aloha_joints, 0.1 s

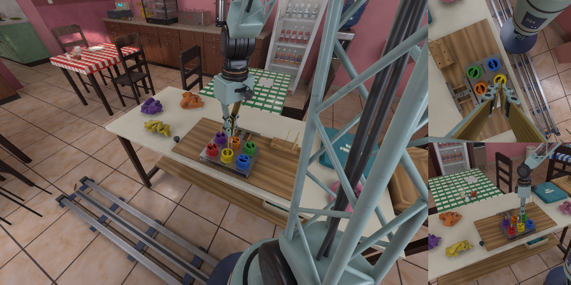R joints 10 13 129 0 38 -20, 536 -89 236, 0 0 -100, -18 98 0, 5. Torso joints 67. Base. Head -22 44. Camera 56 179 700, 66 -27 -70, -38 -93 0
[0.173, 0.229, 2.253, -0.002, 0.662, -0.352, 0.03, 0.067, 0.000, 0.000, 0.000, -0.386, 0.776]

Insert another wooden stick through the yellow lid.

[0.175, 0.253, 2.264, 0.001, 0.633, -0.362, 0.00, 0.067, 0.000, 0.000, 0.000, -0.384, 0.777]
